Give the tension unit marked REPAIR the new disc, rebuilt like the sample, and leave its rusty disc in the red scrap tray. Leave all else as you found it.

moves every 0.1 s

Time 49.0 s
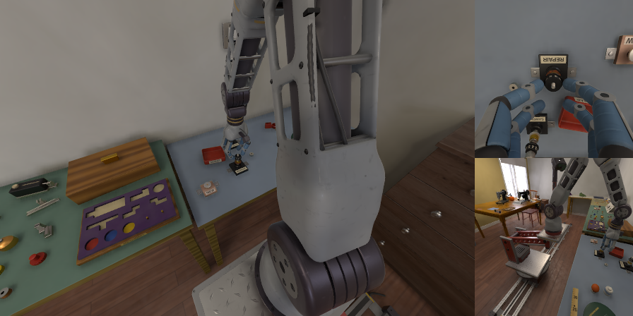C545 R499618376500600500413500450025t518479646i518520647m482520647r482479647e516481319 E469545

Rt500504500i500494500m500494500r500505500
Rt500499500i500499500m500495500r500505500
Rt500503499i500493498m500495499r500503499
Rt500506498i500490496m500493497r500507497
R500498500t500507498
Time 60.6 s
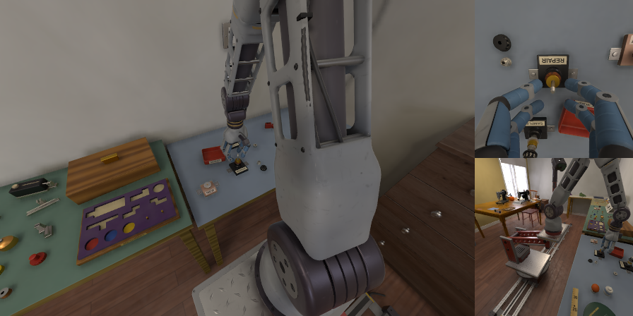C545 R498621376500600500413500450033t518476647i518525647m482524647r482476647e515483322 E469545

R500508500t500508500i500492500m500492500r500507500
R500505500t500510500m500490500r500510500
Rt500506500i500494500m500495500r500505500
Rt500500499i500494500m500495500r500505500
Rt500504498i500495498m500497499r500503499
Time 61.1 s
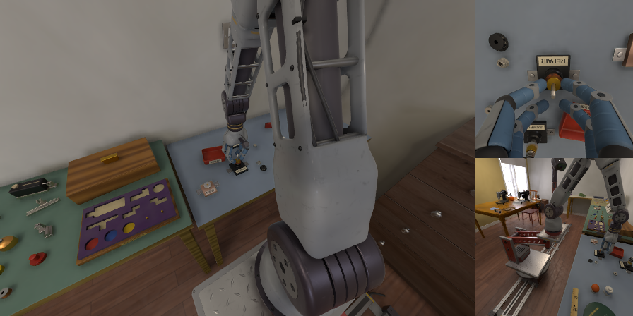C545 R499624376500600500413500450020t518482647i518518648m482515647r482484647e514484323 E469545

Rt500508497i500491496m500493497r500507497
R500499500
R500496500
R500492500t500507498
R500489500
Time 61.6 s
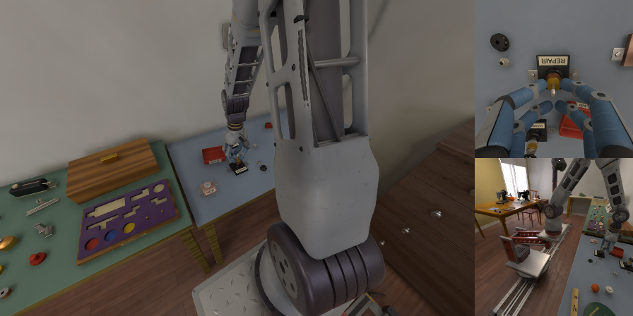C545 R499622376500600500413500450018t518483647i518517647m482509644r482491644e515483322 E469545

R500485500
R500482500
R500479500
R500479500
R502479502
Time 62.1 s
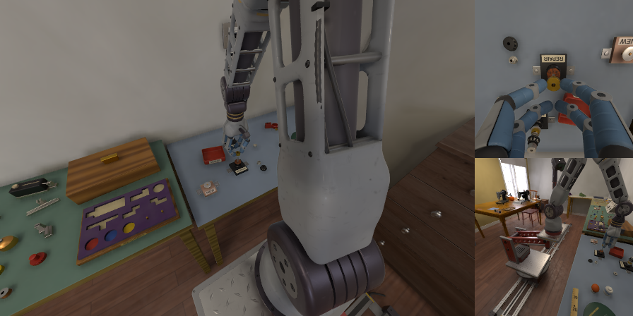C545 R499612376500600500413500450018t518483647i518517647m482508644r482491644e517479315 E469545

R506481507
R515486518
R526492529
R530501533
R528510531
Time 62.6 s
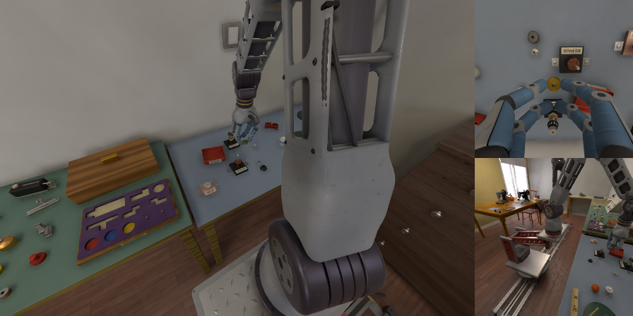C545 R509606387500600500413500450018t518483647i518517647m482508644r482491644e522480318 E469545

R521521524
R513528515
R506530508
R503528503
R501525500
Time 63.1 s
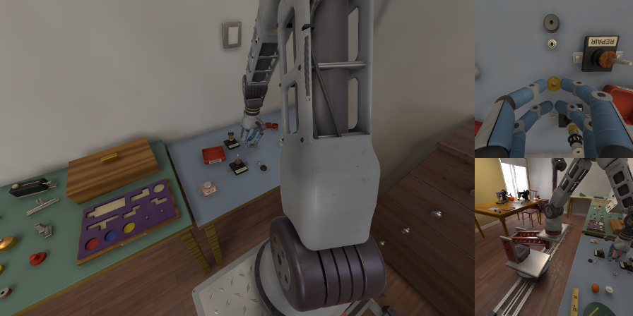C545 R515620395500600499413500450018t518483647i518517647m482508644r482491644e523488331 E469545

R500521500
R500518500
R500514500
R500511500t500503499i500496499
R500507500t500499500i500500501
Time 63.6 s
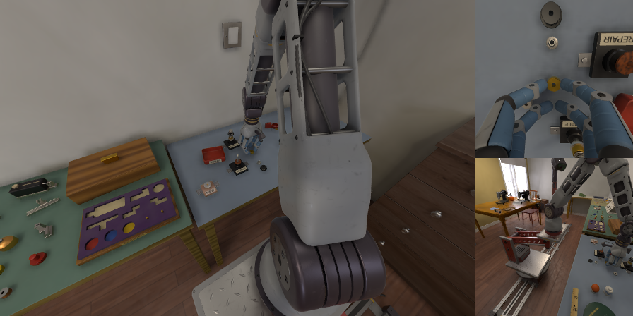C545 R515629395500600500413500450018t518483647i518517647m482508644r482491644e522492337 E469545

R500504500i500501500m500501500r500499500
Rt500499500
Rt500499500i500501499m500502500r500498500
Rt500498499i500502499m500503500r500497500
Rt500495500i500505500m500507501r500493501
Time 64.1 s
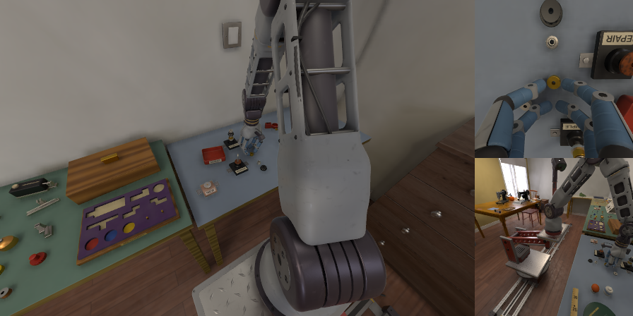C545 R515631395500600500413500450023t518481647i518519647m482510644r482489644e522493337 E469545

Rt500494500i500506500m500512502r500489502
R500499500t500499500i500502500m500508502r500493502
R500495500t500498500i500503500m500509502r500492502
R500490500t500496500i500505500m500509501r500492501
R500486500i500504500
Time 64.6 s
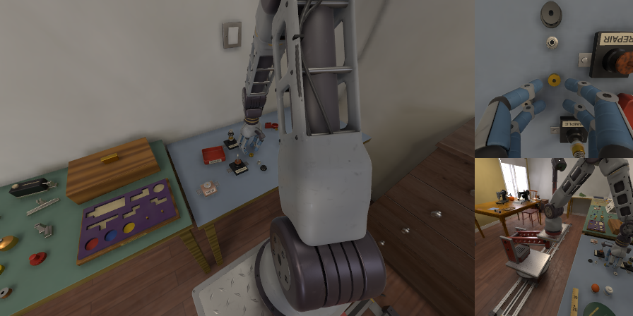C545 R515628395500600500413500450034t518475647i518525647m482523646r482477646e522491336 E469545

R500481500r500495500
R500475500
R498470498
R496466495
R490466488
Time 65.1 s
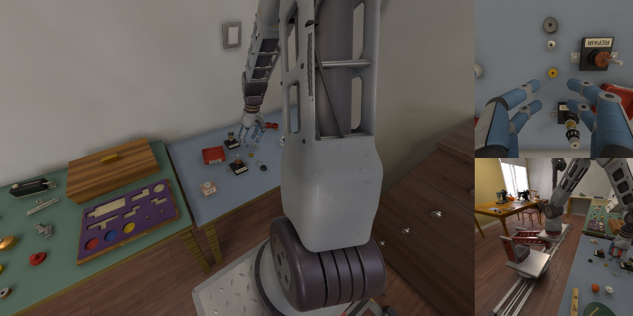C545 R515614394500600500413500450039t518472647i518528647m482528647r482473646e523484327 E469545

R480472478
R472483470
R470496466
R473506469
R482513479
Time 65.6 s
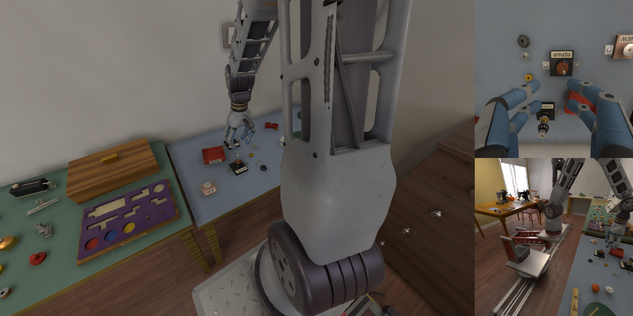C545 R501607379501600500413501450039t518472647i518528647m482528647r482473646e519478313 E469545

R491518489
R497522496
R499523500
R500524501
R500522500
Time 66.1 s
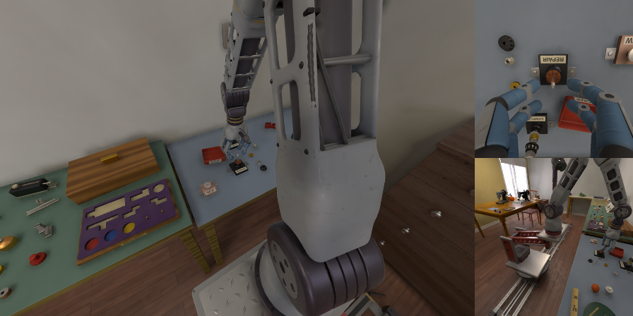C545 R499619376500600500413500450039t518472647i518528647m482528647r482473646e515481320 E469545

R500518500
R500514500t500504500i500497500m500497500r500503500
R500510500t500507500i500493500m500493500r500506500
R500506500t500510500i500490500m500490500r500509500
Rt500506500i500495500m500490500r500510500
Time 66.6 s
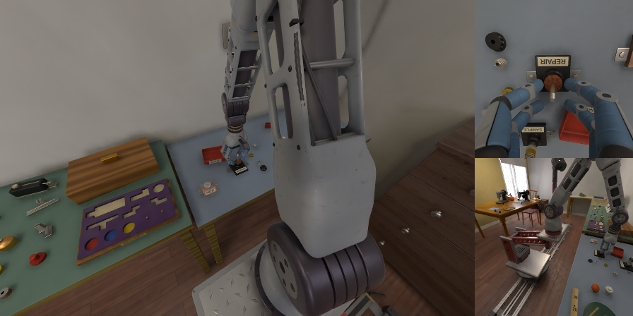C545 R499626376500600500413500450028t518479647i518522647m482522647r482477646e514485325 E469545

Rt500501500i500495500m500495500r500505500
Ri500499500m500496500r500504500
Rt500506498i500494498m500496498r500503499
R500499500t500509497i500490496m500493497r500506497
R500496500
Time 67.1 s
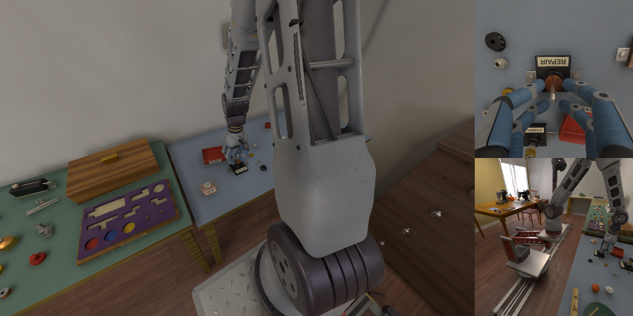C545 R499625376500600500413500450024t518480647i518520647m482514645r482485645e514485325 E469545

R500492500i500491497r500504498
R500488500t500508498r500502500
R500484500i500493498m500499500
R500480500t500502500m500498500r500502500
R500481500t500497502i500504503m500505503r500496503
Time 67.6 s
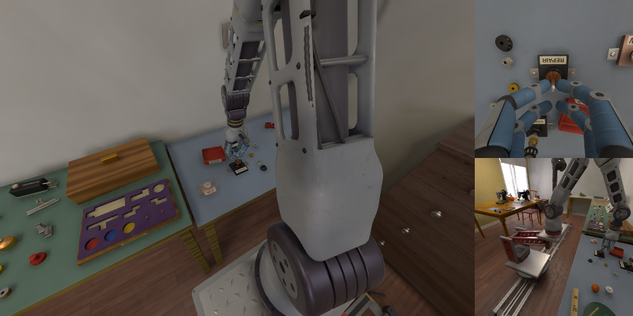C545 R499618376500600500413500450006t518488645i518511644m482510644r482490644e515481319 E469545

R500490500
hold
R500500500
R500500500t500496500i500504500m500504500r500496500
R500501500t500493500i500507500m500507500r500492500
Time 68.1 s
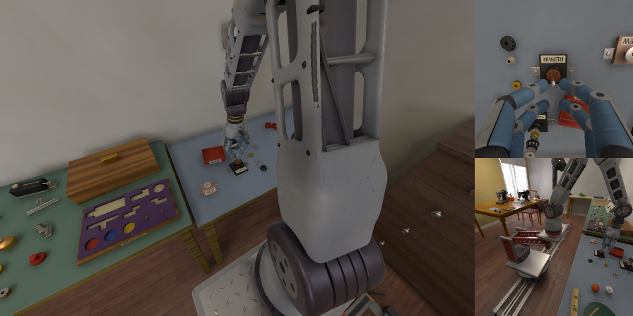C545 R499616376500600500413500450017t518483647i518517647m482516647r482484647e516480318 E469545

R500503500t500490500i500510500m500510500r500490500
R500504500t500490500i500510500m500511500r500490500
R500505500r500493500
R500506500m500504500
R500509500
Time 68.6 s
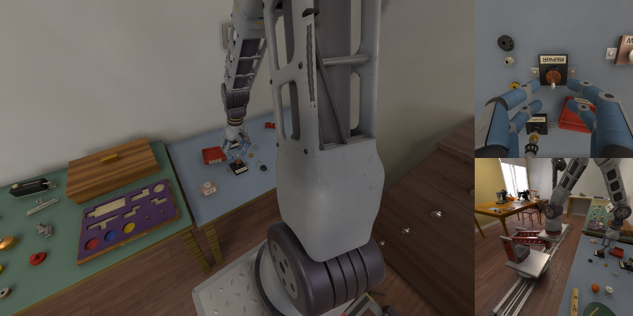C545 R499618376500600500413500450039t518472647i518527647m482528647r482473647e516481319 E469545

R500511500
R500512500
R500512500
R500510500
R500508501
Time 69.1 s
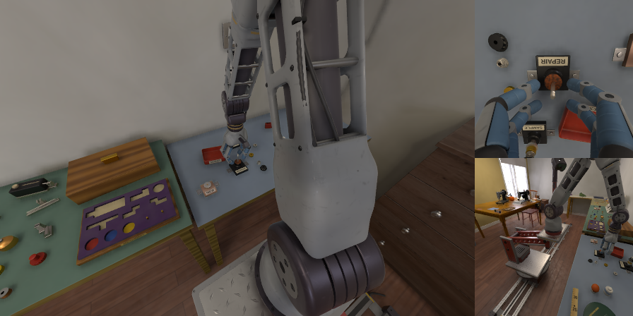C545 R499624376500600500413500450040t518472647i518528647m482528647r482472647e514484323 E469545

R500506501
R500504500
R500502499
R500501500
hold
Rt500502500i500498500m500498500r500503500
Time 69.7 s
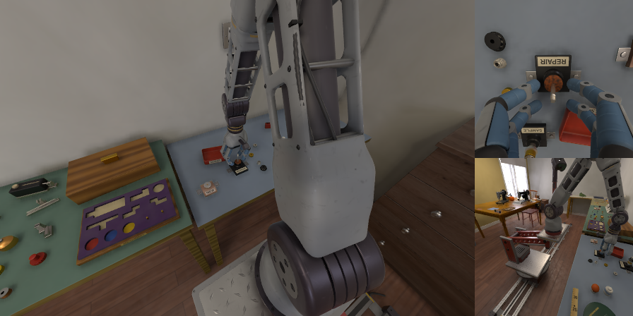C545 R499626376500600500413500450040t518472647i518528647m482528647r482472647e514485325 E469545

Rt500506500i500494500m500494500r500506500
Rt500509500i500491500m500491500r500509500
Rt500510500i500489500m500490500r500506500
Rt500505500i500495500m500495500r500506500
Rt500501499i500498499m500499499r500502499
